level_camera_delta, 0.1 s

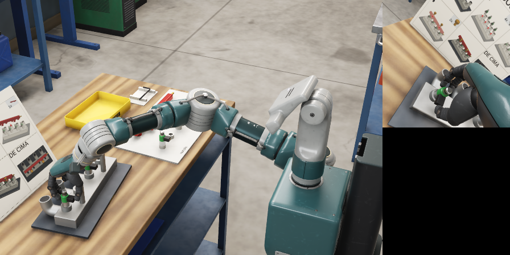R -328 958 1152, 3 100 0, -96 2 27, 35, tips 16 21 124, 26 71 125, 5 69 125, -10 43 56, -22 41 51. Base. Camera 1053, 0 54 84, 100 -1 0

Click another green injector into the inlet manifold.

R501480499500500500521t499489500i498514500m501513500r500499503l500499503 B500500500
